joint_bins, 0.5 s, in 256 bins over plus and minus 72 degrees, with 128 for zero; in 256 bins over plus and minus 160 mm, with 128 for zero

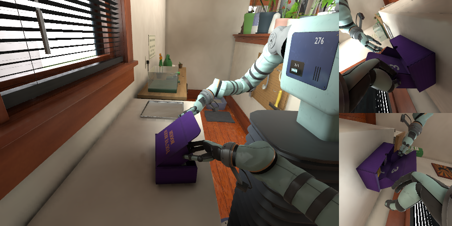R joints 7 46 -32 129 28 -36 -31, 424 -139 122, 83 1 -56, 9 98 15, 30, tips 12 18 104, 18 61 105, 4 61 105. L joints 7 39 -47 124 -22 -35 -6, 411 94 96, 94 9 -33, -13 99 -9, 0, tips 12 -39 102, 16 -48 104, 4 -49 104. Torso joints 258. Base. Camera 433 537 424, 6 -92 -40, -100 -8 2

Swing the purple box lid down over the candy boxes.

154 109 135 130 155 60 176 134 128 126 128 128 131 128 128 130 128 128 128 128 128 128 128 128 0 128 128 128 128 128 127 128 128 128 128 128 128 128
